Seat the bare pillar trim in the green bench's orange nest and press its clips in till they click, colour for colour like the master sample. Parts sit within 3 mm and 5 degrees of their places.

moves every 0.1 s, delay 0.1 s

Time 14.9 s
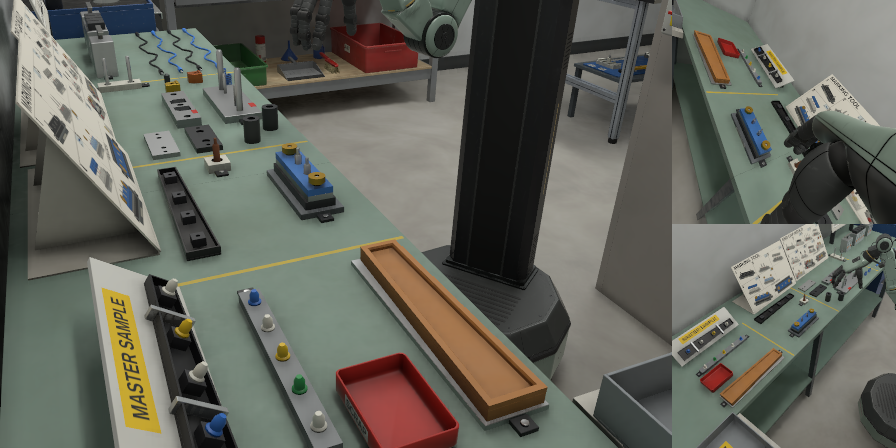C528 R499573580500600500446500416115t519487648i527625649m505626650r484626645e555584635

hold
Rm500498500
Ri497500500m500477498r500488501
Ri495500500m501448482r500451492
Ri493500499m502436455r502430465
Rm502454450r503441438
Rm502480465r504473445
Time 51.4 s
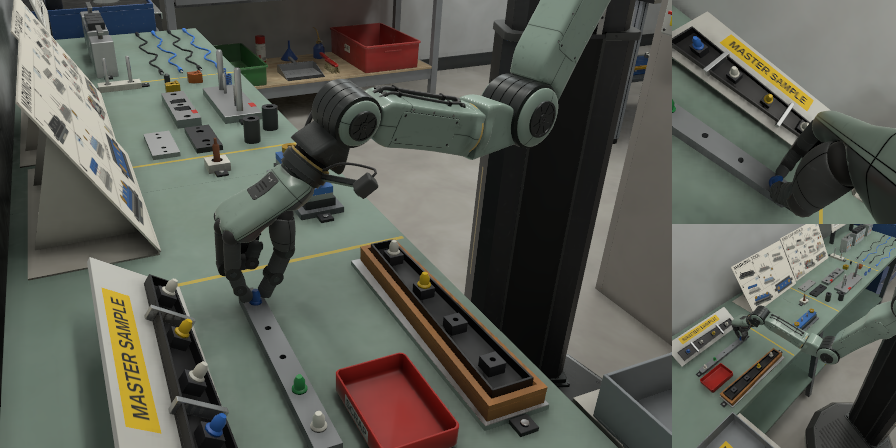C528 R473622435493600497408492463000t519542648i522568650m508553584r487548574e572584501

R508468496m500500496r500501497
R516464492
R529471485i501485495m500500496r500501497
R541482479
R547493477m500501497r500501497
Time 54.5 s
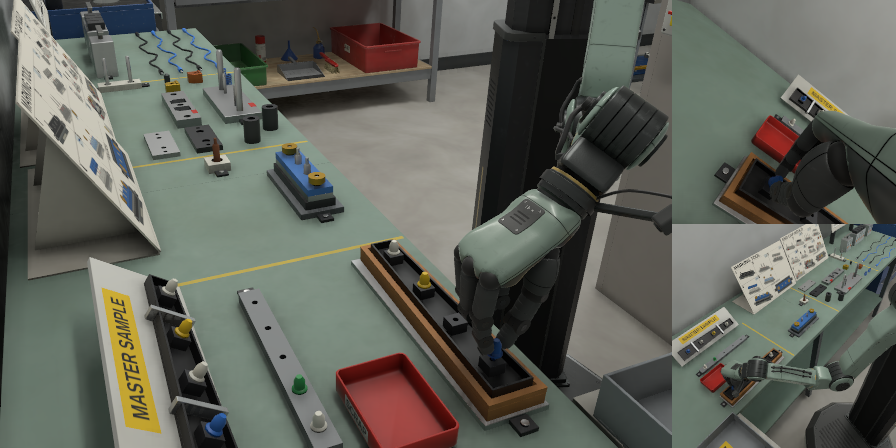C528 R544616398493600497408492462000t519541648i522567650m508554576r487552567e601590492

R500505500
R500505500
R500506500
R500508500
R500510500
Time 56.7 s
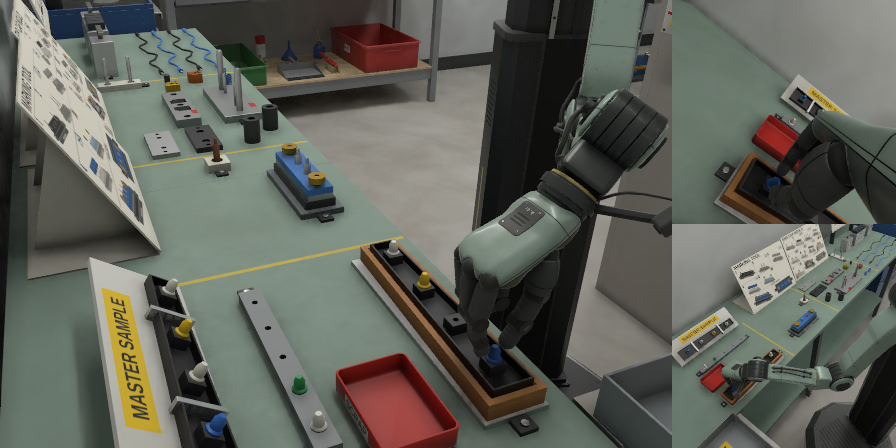C528 R544613398492600497408492463010t519535648i521575650m508553579r487550570e600589491

R471480488t500501500m500500504r500498507
R459487484m500500503r500499505
R452495481m500500503r500500504
R450499481
R451499481m500500503
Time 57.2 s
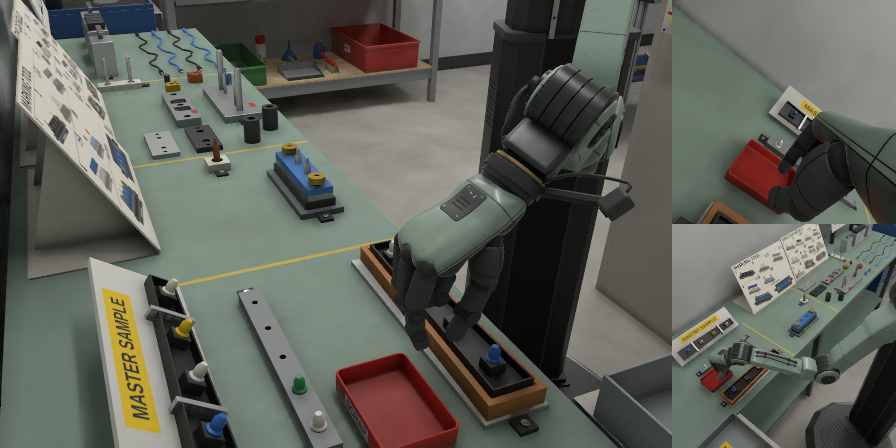C528 R522607389493600498408493463009t519536648i521577650m508552585r487548579e588580479

R451500481m500500503
R452504481
R457514484m499501502
R466524487499500500500
R481529492
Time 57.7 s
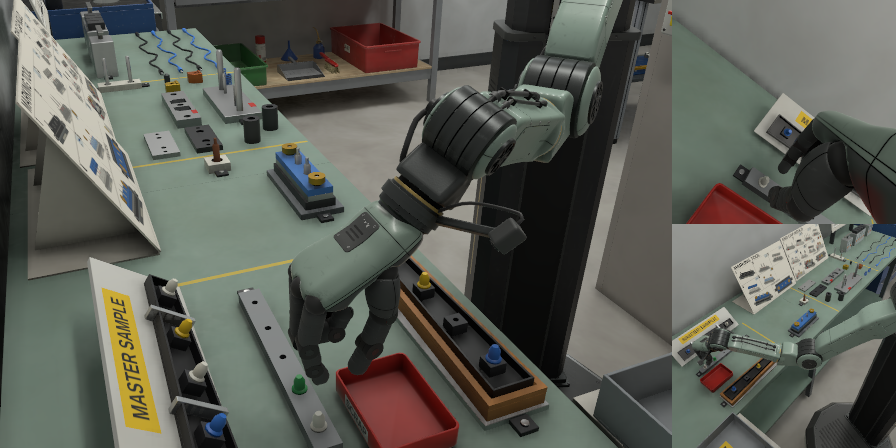C528 R499611381494600498408494463009t519536648i521576650m508552589r487548580e576569470

R493529497m500500501
R500524500
R501516501
R501509500
hold
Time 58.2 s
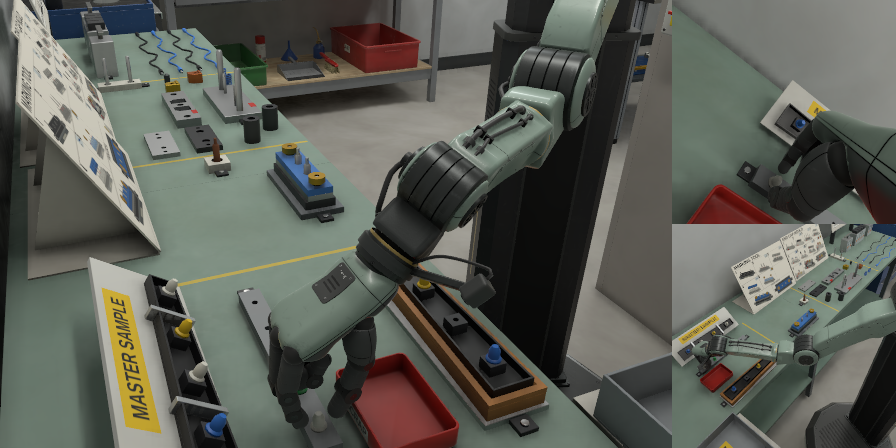C528 R496624380494600497408493463010t519536648i521576650m508552590r487548580e573565468

hold
hold
Rt500502500i500496500
R500499500t500504500i501494500
Ri501494500
Rt500504500i501494500
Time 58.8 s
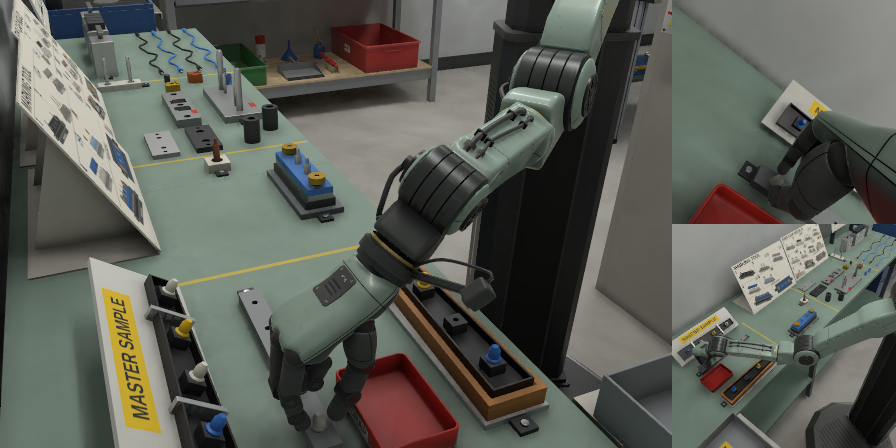C528 R496624379493600497408493463005t519538648i521572650m508552590r487548580e573566469

Rt500503500i501494500
Rt500501500i500496500
Rt501504499i501494498m500500499r500500499
Rt501510497i502489496m500500496r500500496
Rt502515495i503485494
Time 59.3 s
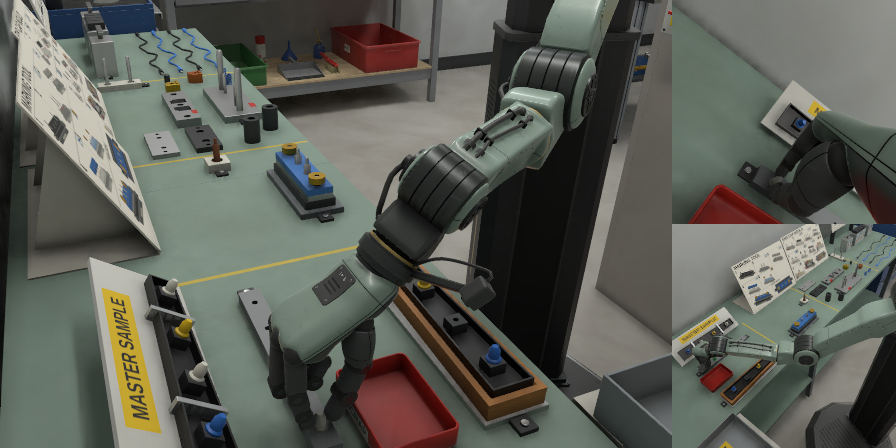C528 R496624379493600497408493463001t520540649i522568651m508552589r487549579e573566469

Rm500500496r500500496
R500495500t501515495i502485494m500500496r500500497
R500486500r500500497
R503475503m500500496r500501497
R508466508
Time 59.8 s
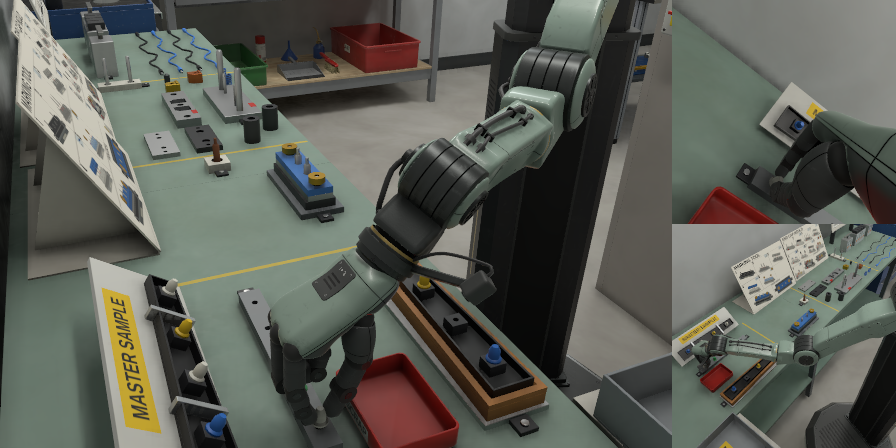C528 R496619379493600497408493463000t519541648i522567650m508553583r487549573e573566469

R516467514m500500496r500501497
R524477521
R529487526m500500497r500501497
R534494531m500501497
R538499535
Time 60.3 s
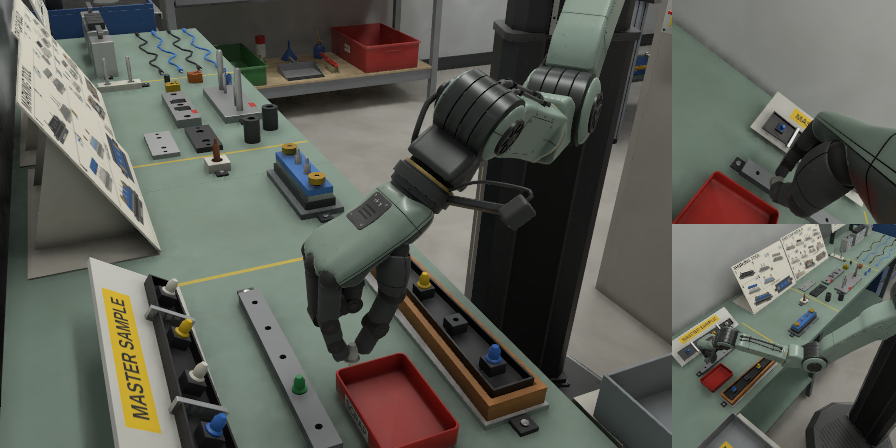C528 R507606390493600496408492463000t519541648i522567650m508553578r487550569e582578479

R540502536r500501499
R539502536
R537502534
R535503532
R529506527
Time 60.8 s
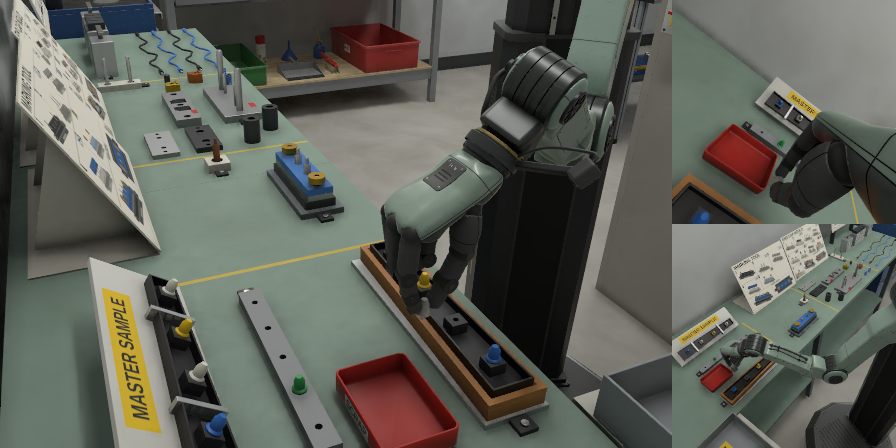C528 R528606409493600496408492463000t519541648i522567650m508554576r487551568e596591496

R523509521
R513511513
R505512505501500500500
R502508501
hold
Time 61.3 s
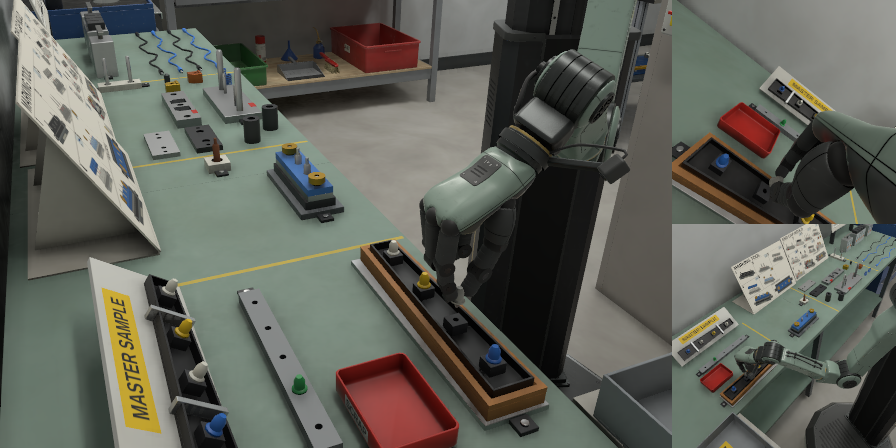C528 R537611416493600497408492462000t519541648i522567650m508554576r487551568e601594504

hold
hold
R500501500
R499504500
R500506500
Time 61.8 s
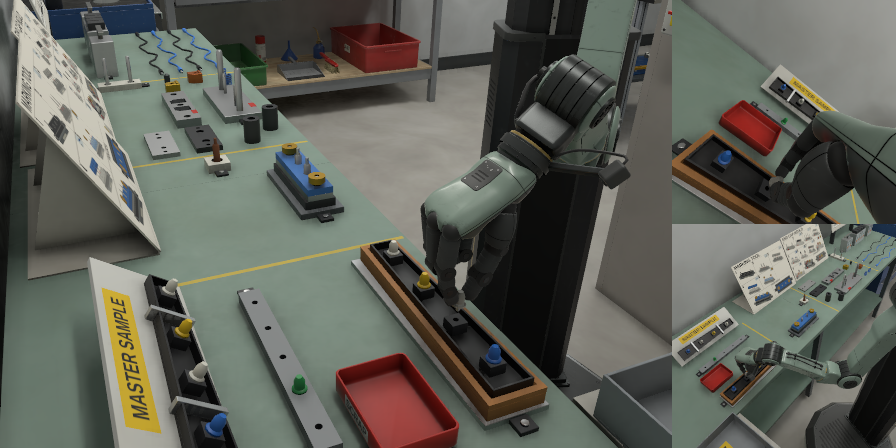C528 R537612417493600497408492462000t519541648i522567650m508554576r487551568e601594504

R500505500
R500505500
R500506500
R500506500
R500505500
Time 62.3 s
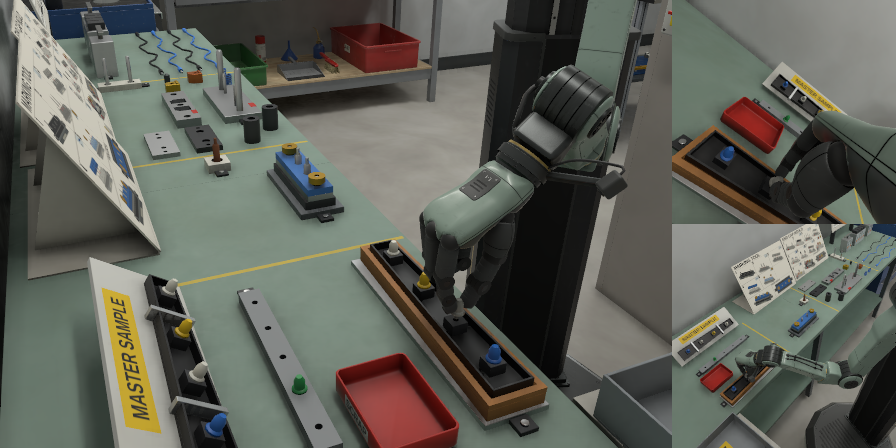C528 R537615417493600497408492462000t519541648i522567650m508554576r487551568e601594505

R500505500
R500505500
R500505500
R501507500
R501509500
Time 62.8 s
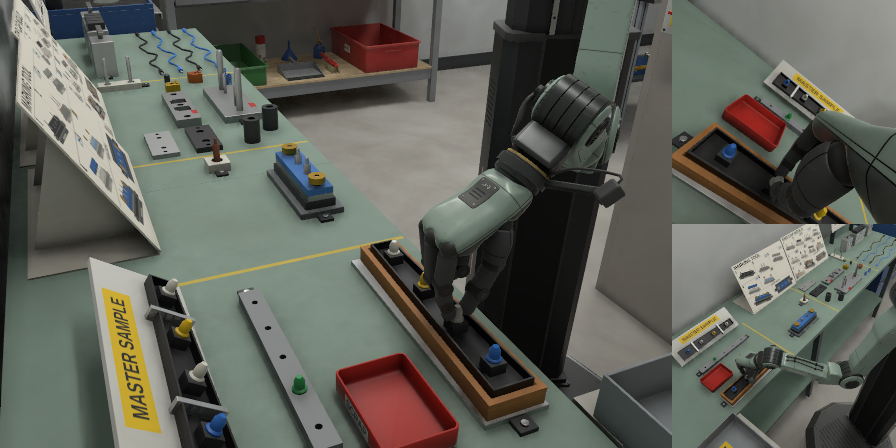C528 R537617416493600497408492463000t519541648i522567650m508554576r487551568e602595506

R500511500
R500513501t503514496
R499501499500500500500
R500501499
hold
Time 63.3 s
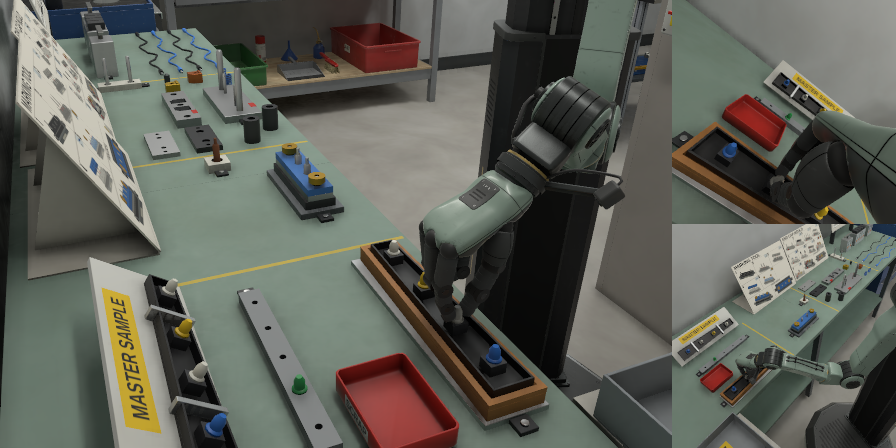C528 R537617416492600496408491463000t519541648i522567650m508554576r487551568e602595506

hold
R501502500
hold
Rt501513496i502486495
R501502501501500499500t501506498i501494498
